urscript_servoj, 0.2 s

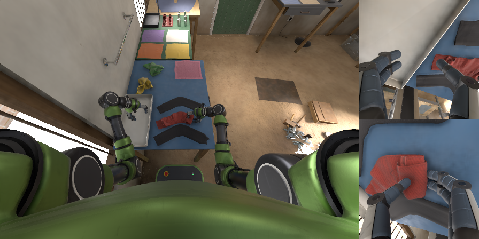R joints 2 -1 98 61 -80 103, 504 -89 784, 12 38 -92, -27 -88 -39, 31, tips 0 -25 145, 12 23 147, -12 23 147. L joints 19 4 116 46 -105 118, 482 263 882, 4 -8 -100, 47 -88 9, 66, tips 0 42 146, 12 -41 147, -12 -41 147. Torso joints 589. Base. Head 0 63. Camera 96 0 1575, 45 0 -89, 0 -100 0
servoj([0.0375, -0.0134, 1.7127, 1.0657, -1.4000, 1.8000]) # right
rq_move(193) # right
set_thumb([0.000, -0.025, 0.145]) # right
set_index([0.012, 0.023, 0.147]) # right
set_middle([-0.012, 0.023, 0.147]) # right
servoj([0.3281, 0.0653, 2.0315, 0.8078, -1.8262, 2.0596]) # left
rq_move(121) # left
set_thumb([0.000, 0.042, 0.146]) # left
set_index([0.012, -0.041, 0.147]) # left
set_middle([-0.012, -0.041, 0.147]) # left
set_torso([0.589])
set_base([0.000, 0.000, 0.0000])
set_head([0.0007, 1.1007])

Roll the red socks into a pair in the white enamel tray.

servoj([0.0391, -0.0119, 1.7050, 1.0702, -1.3984, 1.7945]) # right
rq_move(192) # right
servoj([0.3279, 0.0659, 2.0306, 0.8077, -1.8261, 2.0597]) # left
set_base([0.000, 0.000, 0.0002])
set_head([0.0025, 1.1003])
